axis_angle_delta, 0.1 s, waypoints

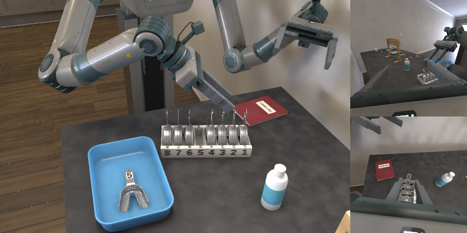R 696 -102 155, 31 65 -70, 90 -44 -1, 42. L 695 132 228, 63 -76 -12, -76 -65 12, 128. Camera 1252 -527 633, -71 35 -61, 45 89 -1

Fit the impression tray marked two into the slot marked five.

right position: 0.9 1.8 -3.0; rotation: -0.64 -0.41 0.65 0.9
left position: 0.0 0.0 0.0; rotation: -0.57 -0.80 -0.19 0.1
